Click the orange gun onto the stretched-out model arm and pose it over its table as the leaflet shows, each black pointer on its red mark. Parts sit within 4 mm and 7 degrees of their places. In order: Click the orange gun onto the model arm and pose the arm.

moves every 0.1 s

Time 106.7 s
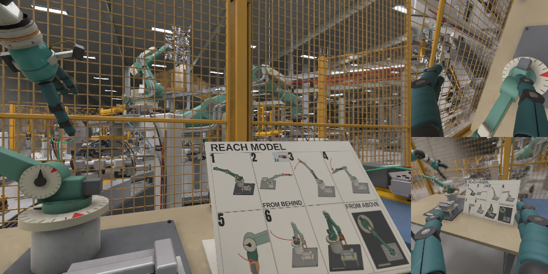C500 R609499268437511577578504563126t500425646i512574647m488574647e608540182 L419484356494565576545569444126t500575645i512426647m488426647e366455256 E520500

B526497423
B526497423
L500500499 B525497425
B523497430
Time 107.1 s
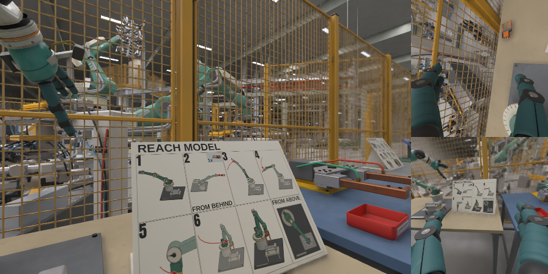C500 R609499268437511577578504563126t500425646i512574647m488574647e608540182 L419484356494565576545569444126t500575645i512426647m488426647e366455256 E520500

B521497436
R500500499 B518498446
B515499456
B511499467
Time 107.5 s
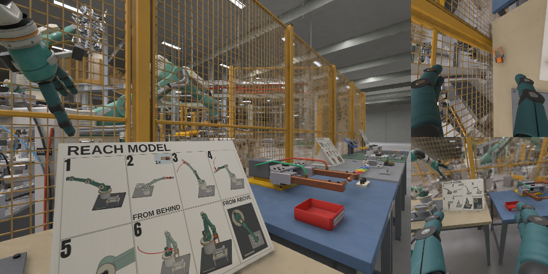C500 R609499268437511577578504563126t500425646i512574647m488574647e608540181 L419484356494565576545569444126t500575645i512426647m488426647e367455259 E520500

B507499480
B503500492
hold
hold
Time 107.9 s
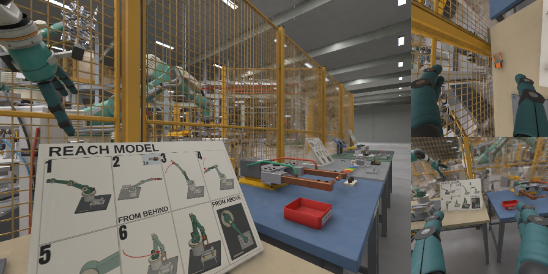C500 R609499268437511577577504563126t500425646i512574647m488574647e608540180 L419484356494565576545569444126t500575645i512426647m488426647e368455261 E520500

hold
hold
L499501502t500499500i500501500m500501500
L491506507498501497500t500491500i500509500m500509500
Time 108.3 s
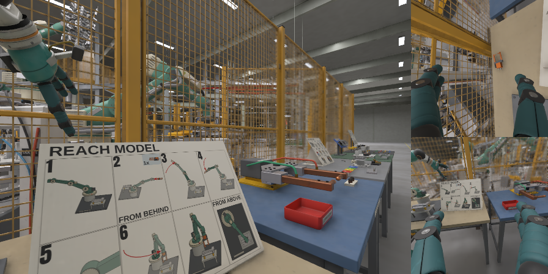C500 R609499268437511577577504563126t500425646i512574647m488574647e608540180 L418484356495565576545569444126t500574646i512427647m488427647e368455261 E520500

L483513514495502493500t500488500i500512500m500512500
L478521521491501489500t500489500i500511500m500511500
L478527525489499488500t500492500i500511500m500511500
L481530524488498488500t500493500i500511500m500511500
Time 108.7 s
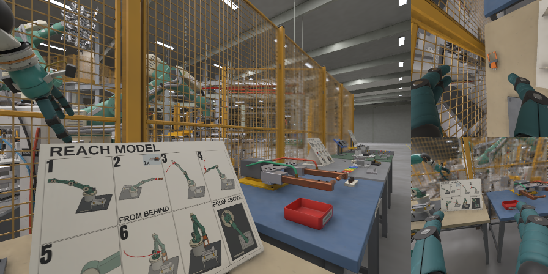C500 R609499268437511577577504563126t500425646i512574647m488574647e608540180 L410494365506575566555553435102t500561646i512442647m488442647e368455261 E520500

L485532522487496488500t500494500i500511500m500511500
L488534521487495489500t500494500i500511500m500511500
L491535520487494490500t500494500i500504500m500504500
L493537519486493491500t500493500i500504500m500504500
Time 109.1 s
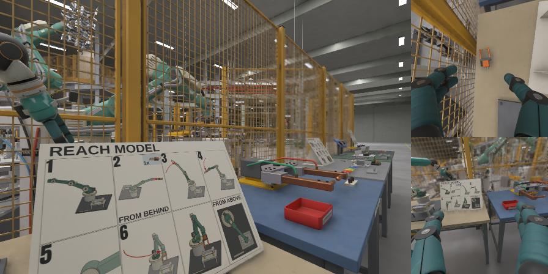C500 R609499268437511577577504563126t500425646i512574647m488574647e608540180 L405509373515584551567530432084t500553646i512452647m488452647e374453271 E520500

L496538518486492492500i500500499m500499500e524498533
L498541518486492493500t500495500i500508500m500508500e528501536
L500542518487492494500t500500499i500502500m500502500e530510537
L502546518487492495500t500499500i500502500
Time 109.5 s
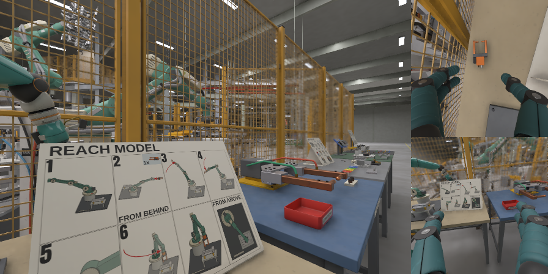C500 R609499268437511577577504563126t500425646i512574647m488574647e608540180 L405527381519592535577508436075t500549646i512456647m488456647e385454286 E520500

L504544517490493496500t500485499i500510499m500510499
L505537513494495498500t500497500i500498500m500499500
L505527509497497499500
L503513504499499500500t500506500m500494500
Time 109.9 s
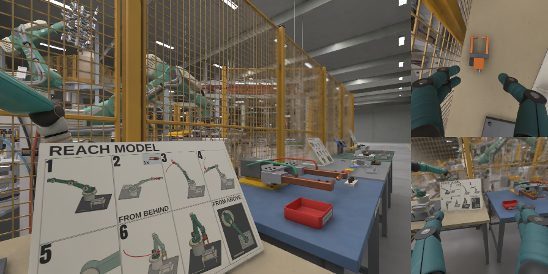C500 R609499268437511577577504563126t500425646i512574647m488574647e608540180 L407541386521594528581500441071t500545646i512456647m488456647e395464297 E520500

hold
L499500500i500499500
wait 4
L499499500
hold
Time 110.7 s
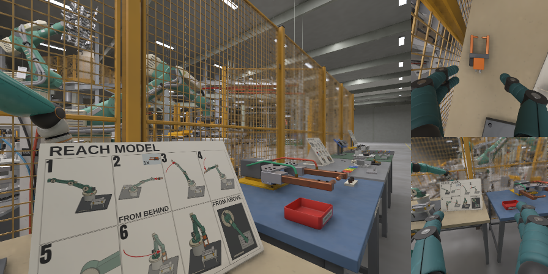C500 R609499268437511577577504563126t500425646i512574647m488574647e608540180 L407542386520594528581500441075t500546646i512455647m488455647e395465298 E520500

hold
hold
L501509504
L502518507
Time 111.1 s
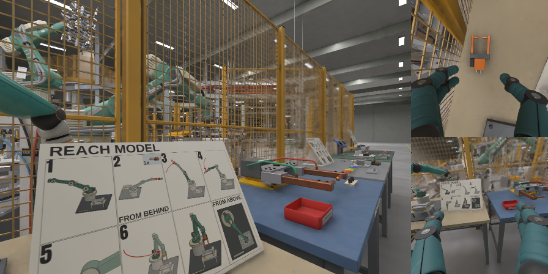C500 R609499268437511577577504563126t500425646i512574647m488574647e608540180 L407544387520594528581500441075t500546646i512455647m488454647e396466299 E520500

L504527510
L505529512
L505530512
L504526510500500500500t500497500i500503500m500504500
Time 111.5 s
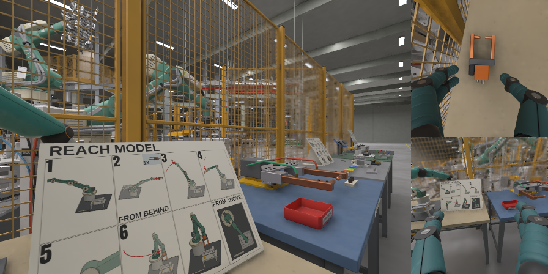C500 R609499268437511577577504563126t500425646i512574647m488574647e608540180 L409556391521594528581500441074t500546646i512455647m488455647e403477304 E520500

L504521508t500493500i500505500m500505500
L504517506t500497500i500503500m500503500
L503513505t500499500
L502510504t500489498i500509499m500509499
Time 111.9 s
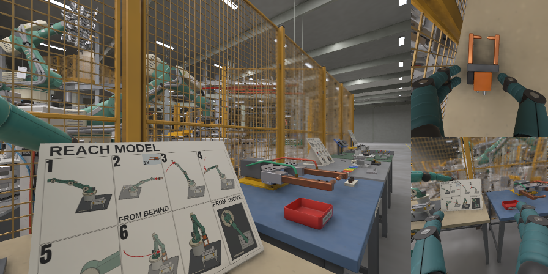C500 R609499268437511577577504563126t500425646i512574647m488574647e608540180 L410563394521594528581500441067t500542646i512458647m488458647e410487306 E520500

L501505502t500498500i500503500m500503500
Lt500492499i500507499m500507499
Lt500504500i500498500m500498500
Lt500496500i500504500m500504500
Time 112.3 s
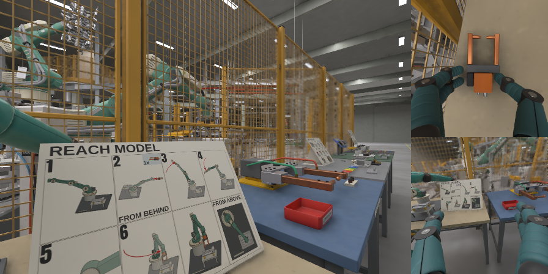C500 R609499268437511577577504563126t500425646i512574647m488574647e608540180 L410564394521594528581500441056t500537645i512463646m488463646e412490307 E520500

Lt500496501i500505501m500505501
Li500505501m500505501
Lt500495500i500505500m500505500
Lt500495500i500505500m500505500
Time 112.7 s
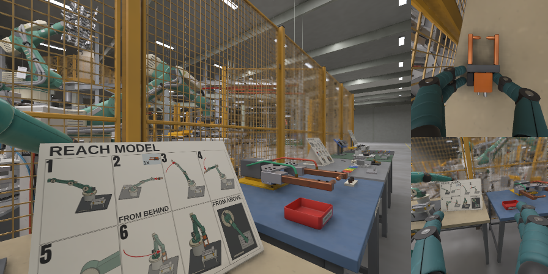C500 R609499268437511577577504563126t500425646i512574647m488574647e608540180 L410564394520594528581500441045t500531645i512469647m488469647e412490307 E520500

Lt500495500i500506500m500505500
Lt500501500i500501500m500505500
Lt500487497i500509498m500509498
Lt500474490i500519494m500518494
Lt500463484i500527491m500526491
Lt500466485i500527491m500526491
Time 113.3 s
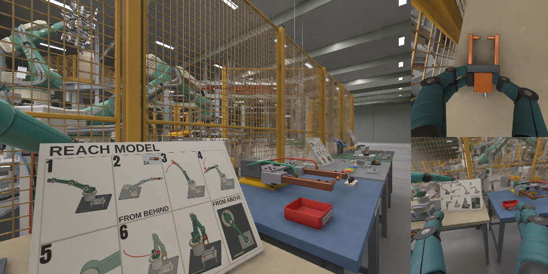C500 R609499268437511577577504563126t500425646i512574647m488574647e608540180 L410564394520594528581500441040t500528645i512471647m488472646e412490307 E520500

Lt500466484i500528490m500528490
Lt500466485
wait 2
L500489500
L500477500
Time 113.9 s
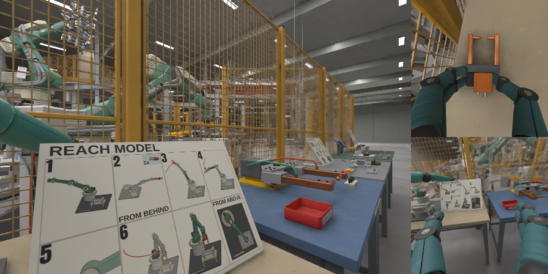C500 R609499268437511577577504563126t500425646i512574647m488574647e608540180 L410562394521594528581500441039t500528645i512471646m488472646e411488307 E520500

L499465500
L500460499500501501500
L499452501502506503500
L499449503503511506500
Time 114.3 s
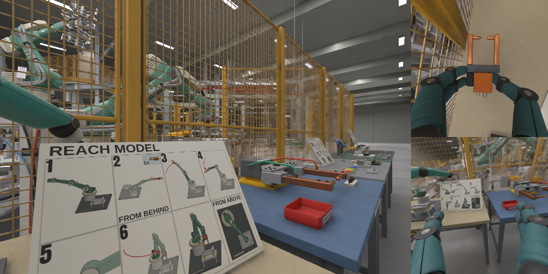C500 R609499268437511577577504563126t500425646i512574647m488574647e608540180 L410545394519594528578503438039t500528645i512471646m488472646e406475305 E520500

L499449504504513508500
L499451504504515509500
L497452503504516510500
L497454502504515510500
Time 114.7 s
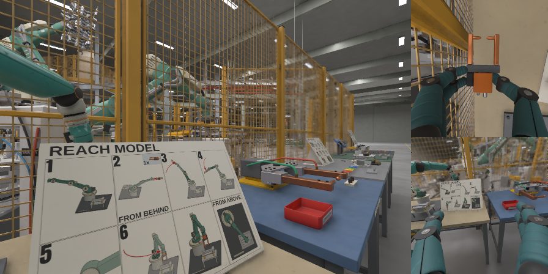C500 R609499268437511577577504563126t500425646i512574647m488574647e608540180 L409524396514594531562516423039t500528645i512471646m488472646e406465303 E520500

L496456500503515510500
L496457500503515510500
L495458499503516510500
L494459498503516510500
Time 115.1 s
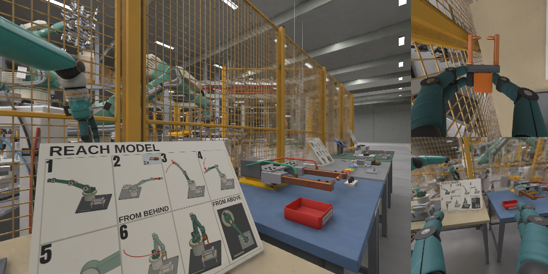C500 R609499268437511577577504563126t500425646i512574647m488574647e608540180 L407505396507594533540528413039t500528645i512471646m488472646e407457302 E520500

L493460496503515510500
L493461495502515510500
L492463494502515511500
L491464494502515511500e503482494
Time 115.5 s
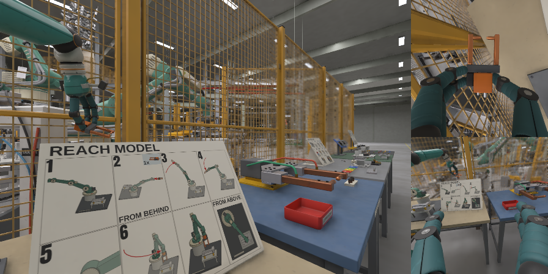C500 R609499268437511577577504563126t500425646i512574647m488574647e608540180 L404488394501593536514536408039t500528645i512471646m488472646e407450300 E520500

L489466492501515511500e502482492
L489465490501515511500
L487469488500515511500
L486469486501515511500
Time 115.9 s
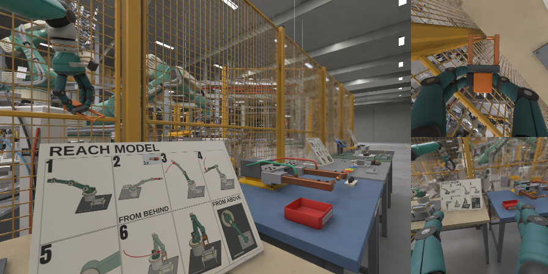C500 R609499268437511577577504563126t500425646i512574647m488574647e608540180 L399474390494592538486537408039t500528645i512471646m488472646e407443296 E520500

L485472484501515511500
L483473481500515511500
L481475479499515511500
L479477476499514511500
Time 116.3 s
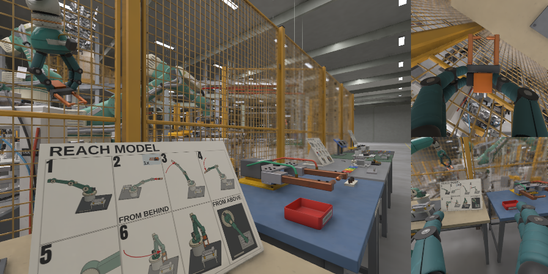C500 R609499268437511577577504563126t500425646i512574647m488574647e608540180 L392462382488590541460534415039t500528645i512471646m488472646e399438289 E520500

L476481472499514511500
L474485469499514511500
L477490473499512509500e474501475
L483494479499508507500
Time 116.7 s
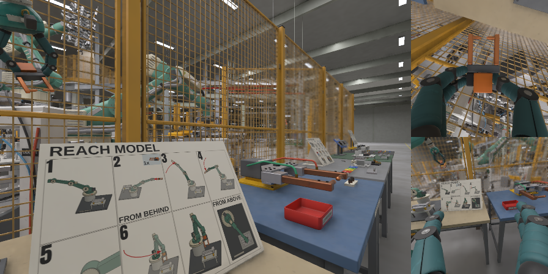C500 R609499268437511577577504563126t500425646i512574647m488574647e608540180 L381456370483588544439525425039t500528645i512471646m488472646e387437278 E520500

L491497488
hold
L500500500500500500500
hold
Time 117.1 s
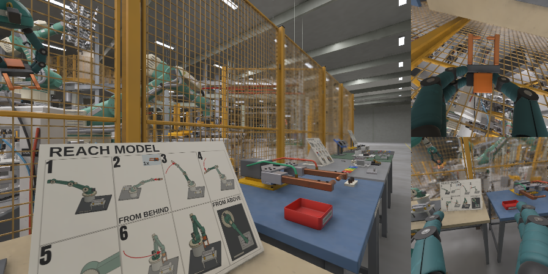C500 R609499268437511577577504563126t500425646i512574647m488574647e608540180 L379455367481588544436523427039t500528645i512471646m488472646e384438275 E520500

hold
B499500501
B495503505
B488507512
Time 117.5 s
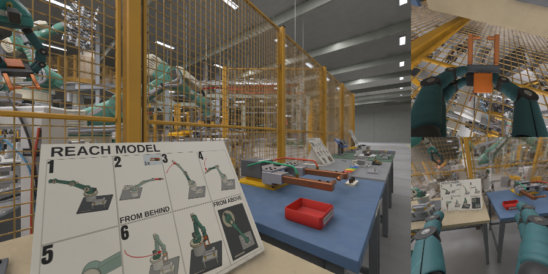C500 R609499268437511577577504563126t500425646i512574647m488574647e607540180 L379455367481588544436522427039t500528645i512471646m488472646e384438275 E520500

L498499499 B480512522
B471517531
B462521539
B455524546
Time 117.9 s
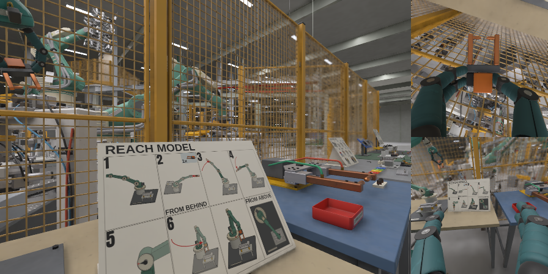C500 R609499268437511577577504563126t500425646i512574647m488574647e607540180 L379455367481588543436522427039t500528645i512471646m488472646e384438275 E520500

B450527552
B446530557
B442531560
B439532563
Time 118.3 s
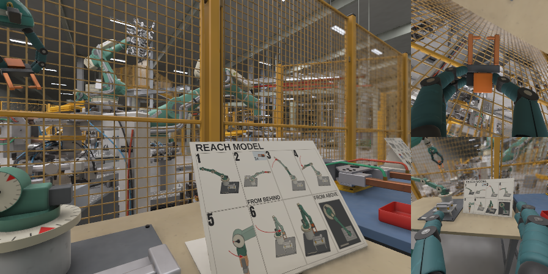C500 R609499268437511577577504563126t500425646i512574647m488574647e608540180 L379455367481588544436523427039t500528645i512471646m488472646e385438275 E520500

B439532563
B439532563
B441531561
B445530558
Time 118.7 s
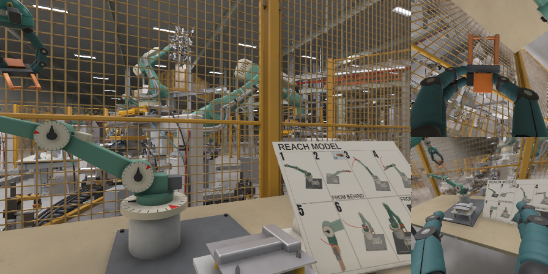C500 R609499268437511577577504563126t500425646i512574647m488574647e608540180 L379455367481588544436523427039t500528645i512471646m488472646e385438275 E520500

B449527553
B454525548
B461521541
B468518534
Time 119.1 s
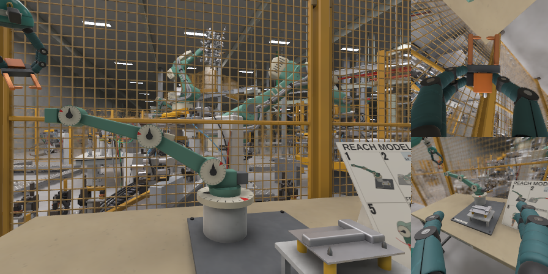C500 R609499268437511577577504563126t500425646i512574647m488574647e608540180 L379455367482588544436523427039t500528645i512471646m488472646e385438276 E520500

B477514525
B485509516
hold
hold
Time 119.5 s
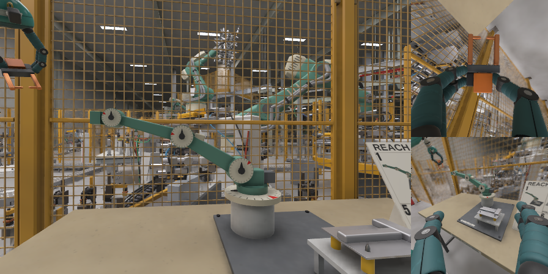C500 R609499268437511577578504563126t500425646i512574647m488574647e608540180 L379455367482588544436523427039t500528645i512471646m488472646e385438276 E520500

hold
hold
hold
hold
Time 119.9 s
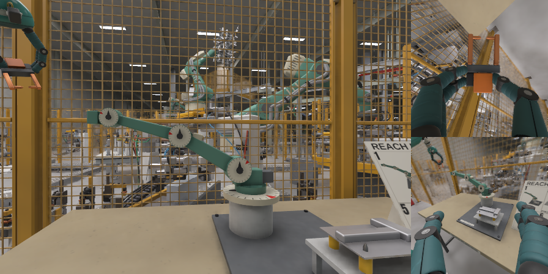C500 R609499268437511577577504563126t500425646i512574647m488574647e608540180 L379455367481588544436523427039t500528645i512471646m488472646e385438275 E520500

hold
hold
hold
hold
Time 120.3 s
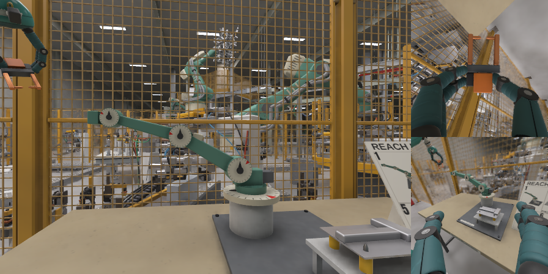C500 R609499268437511577577504563126t500425646i512574647m488574647e608540180 L379455367481588544436523427039t500528645i512471646m488472646e385438275 E520500

R493498508499500498500t500503500i500497500m500497500 L497509490498503502500
R485497517498501495500t500511500i500489500m500489500 L494519479497507504500
R476496524497501492500t500509503i500493502m500493502 L490528471495511506500
R470495528498501490500t500501499i500499499m500499499 L489532466493514507500
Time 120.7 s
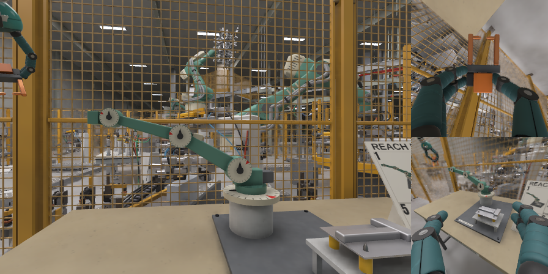C500 R603498275438517577578501563115t500433646i512566647m488566647e610539183 L377462359480589542428516432039t500528645i512471646m488472646e377444269 E520500

R468494530500501489500t500500499i500497499m500497499 L491532467492515508500
R467494529501501489500i500498499m500498499 L493530471492516508500
R467495528502500489500t500503499i500497499m500497499 L495526475491516508500
R467495527503499488500t500509502i500493501m500493501 L496523479491516508500
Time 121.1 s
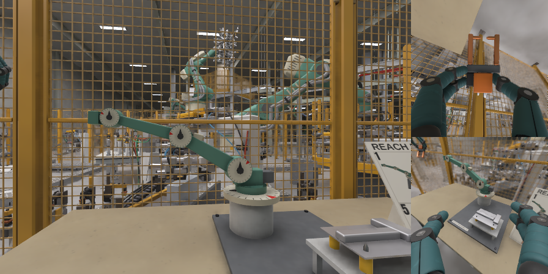C500 R589496287442527577578487562113t500434646i512564647m488564647e613535192 L373475346478590537413499450039t500528645i512471646m488472646e368455260 E520500

R466495527503499488500t500522502i500483502m500483502 L498520483491516508500
R465496526504499488500t500502501i500498501m500498501e502492529 L500518486492515507500
R465496525505498487500t500494498i500506499m500506499e500493531 L501516489492516506500
R465495525505498487500e499491532 L501514491491516506500
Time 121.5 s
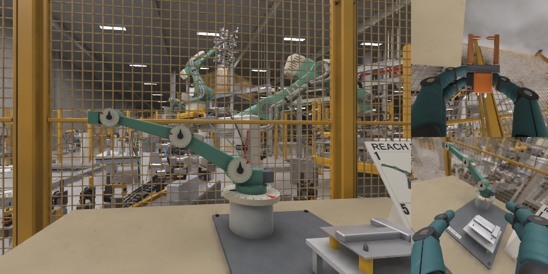C500 R574495299446533578572470562099t500442647i512557648m488557648e614531204 L373482340476592531405485473039t500528645i512471646m488472646e365459257 E520500

R464495525505498487500e497489533 L503512493491516507500
R464496525505497488500e495490534 L504511495491516507500
R464497525506496487500e493490535 L505510498491516506500
R464497525506497487500e491490535 L506508500491516506500
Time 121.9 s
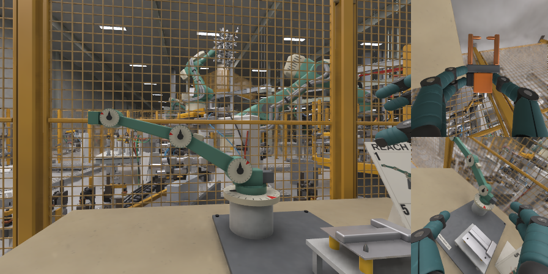C500 R559493310450537578562452562109t500437645i512563647m488563647e612527219 L374488337474593525404473499039t500528645i512471646m488472646e366459257 E520500

R464496524506497487500e489489535 L507505501491516505500
R464497524506496487500 L507505502491517505500
R464498524506496487500 L508504504491516505500t500467486i500529489m500528489
R464498524507496487500 L509503506491516505500
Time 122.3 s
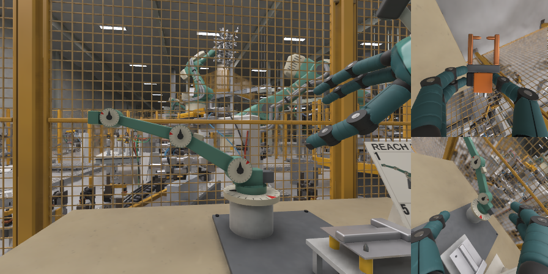C500 R544492320453539579547436560109t500436645i512563647m488563647e607521234 L377490338472594519409468526039t500528645i512471646m488472646e368456260 E520500

R464499525507496487500 L509502507491516505500
R464499525506496487500e478489531 L510502508491516505500
R464498524506496488500 L511500509491517504500
R463499525507496488500 L512499511491517504500
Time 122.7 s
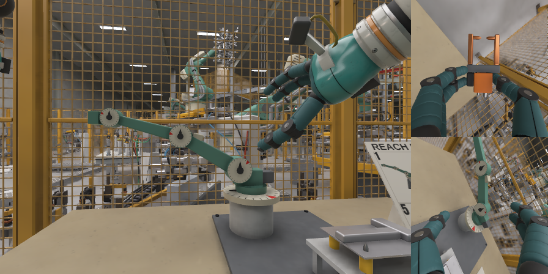C500 R528492331455540580530423556109t500436645i512563647m488563647e597516247 L382490341470594514421467552039t500528645i512471646m488472646e372451266 E520500

R465500525507496487500 L512499512491516504500
R465501526506496487500 L513498513490516504500e518484517
R465502526506496488500e473487522 L513497514490516503500
R465502526506495489500e472488521 L514495515491516503500
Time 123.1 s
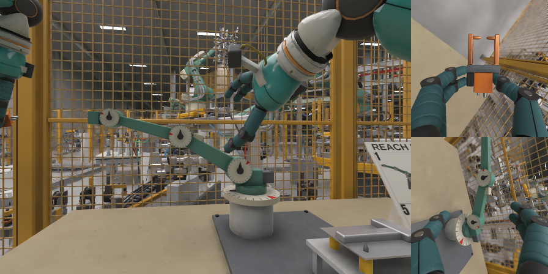C500 R513492342458541581511414549109t500436645i512563647m488563647e587509257 L387490347468594508438473574039t500528645i512471646m488472646e379445273 E520500

R466504526506496489500e472488519 L515497516490517503500
R467503527506496489500e472486517 L515495517490517502500
R468504528506496490500 L517494519491516502500
R469507529505497491500 L518495520490516502500
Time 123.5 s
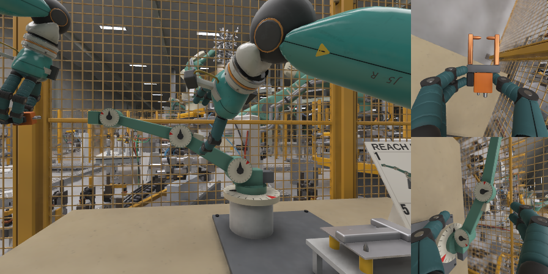C500 R498494354459541582494409542109t500436645i512563647m488563647e574503265 L394488354466594502459483590039t500528645i512471646m488472646e390441283 E520500

R472508528504497492500 L519494521490516502500
R475510527504497494500 L520494521490516502500
R481510523503498496500e480484508 L521494520491514502500
R487508518 L520496518493512501500
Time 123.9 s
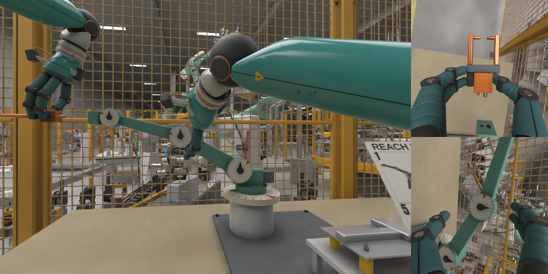C500 R488498366460540583483408537109t500436645i512563647m488563647e563496269 L402486363464593496481497598039t500528645i512471646m488472646e404440293 E520500

R492505513500500499500 L517499513495509501500
R495506509 L513502508497505501500
R498503505 L507501504
hold
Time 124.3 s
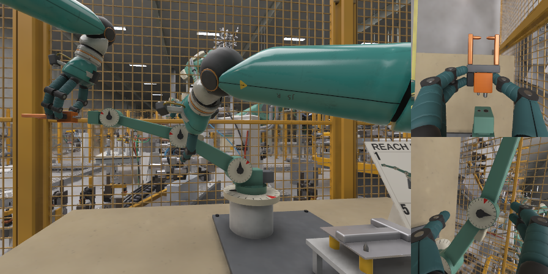C500 R485500370461541583482409537109t500436645i512563647m488563647e559494270 L408486367463593495490502599039t500528645i512471646m488472646e412442298 E520500

hold
hold
R503507503 L506500501500500499500
R506513505501500501500e505503499 L512500503499500499500e512498504
R506514504e506501499 L514501503
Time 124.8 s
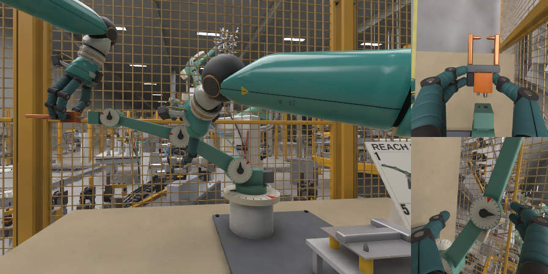C500 R486503371461540583483408536109t500436645i512563647m488563647e560495270 L410486368464593494490502599039t500528645i512471646m488472646e415442299 E520500

R505511503e505500500 L512499502499501500500
R501508501 L509500501
R500507501 L507501501500500500500
R500505501i500499500m500499500 L507499501
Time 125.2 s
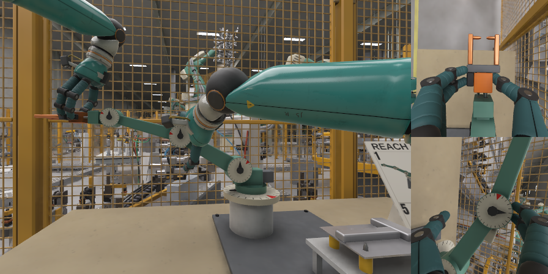C500 R487506372460539583484408535111t500436645i512564646m488564646e561495270 L415486368464593494491503600039t500528645i512471646m488472646e418442300 E520500

R500505500 L507499501
R500504500 L505500501
Ri500496501m500496501
Ri500495501m500495501
Ri500494502m500494502
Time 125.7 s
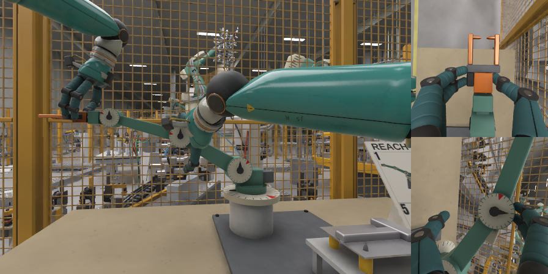C500 R487507372460539583484408535113t500436645i512566646m488566645e561496270 L417486369464593494491503600039t500528645i512471646m488472646e419442301 E520500

R500503501i500493502m500493502
R500505501 L502500500
R500508500i500492502m500492502 L505500501
L507500501
Ri500490502m500490502 L508499502
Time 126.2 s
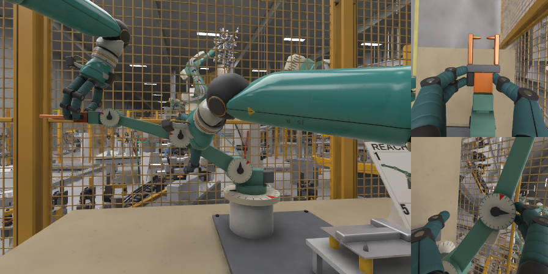C500 R487507372460538584484407534114t500436645i512567646m488568645e561497270 L417486369464593494490503599039t500528645i512471646m488472646e420442301 E520500

R500506501m500489503 L510499502
Ri500488503m500488503 L512499502
Ri500487503m500487503 L513499502
Rm500486503 L514499503
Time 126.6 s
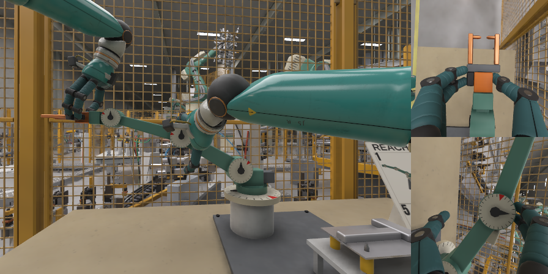C500 R488507372460538584484407534114t500436645i512567646m488567646e562497270 L418486369463593493489503599039t500528645i512471646m488472646e422442302 E520500

Ri500486503m500485503 L514499502t500466485i500528491m500527491
Ri500486503m500485503 L513499502
Ri500485503m500484503 L509499502
Ri500485503m500484503 L504499501
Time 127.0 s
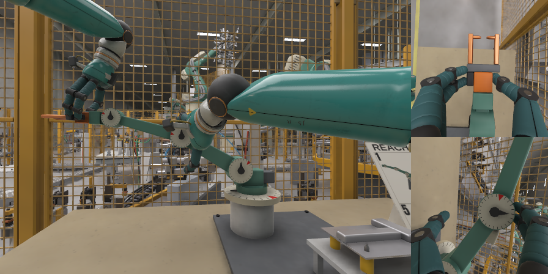C500 R488507372460537584485407534113t500436645i512566646m488566646e562497270 L418486369463593493489503599039t500528645i512471647m488472646e422442302 E520500

Ri500484503m500483503 L500499501
L498499501
Ri500484503m500483503 L498499501
Ri500484502
